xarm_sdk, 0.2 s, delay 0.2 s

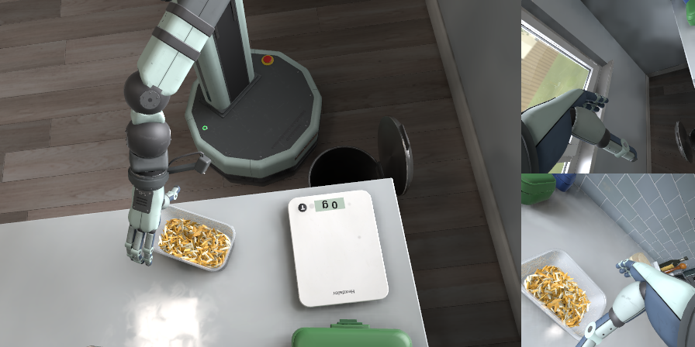R 374 -594 1029, 3 1 -100, 35 -94 0, 81, tips 12 -31 89, 18 110 90, 3 111 91, -11 111 88. L 548 28 1242, 0 0 -100, -100 0 0, 81, tips 13 10 103, 18 -89 104, 3 -89 105, -11 -90 102. Camera 720 -631 1893, -29 24 -93, 77 63 -8
right.set_servo_cartesian([374.4, -594.2, 1028.7, 180.0, -2.0, 20.2])
right.set_gripper_position(850)
right.move_thumb(12.5, -31.3, 89.1)
right.move_index(17.7, 110.1, 89.8)
right.move_middle(3.2, 110.5, 90.9)
right.move_ring(-10.7, 110.7, 87.6)
left.set_servo_cartesian([547.5, 27.5, 1241.8, 179.9, 0.1, -90.0])
left.set_gripper_position(850)
left.move_thumb(12.6, 10.3, 103.3)
left.move_index(17.8, -89.0, 104.3)
left.move_middle(3.4, -89.5, 105.3)
left.move_ring(-10.6, -90.1, 102.1)

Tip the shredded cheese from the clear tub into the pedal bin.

right.set_servo_cartesian([396.1, -578.0, 1006.1, 180.1, -1.9, 19.7])
right.move_thumb(12.4, -30.9, 89.6)
right.move_middle(3.2, 109.9, 91.8)
right.move_ring(-10.6, 110.8, 87.6)
left.set_servo_cartesian([546.9, 27.3, 1241.3, 179.9, 0.1, -90.0])
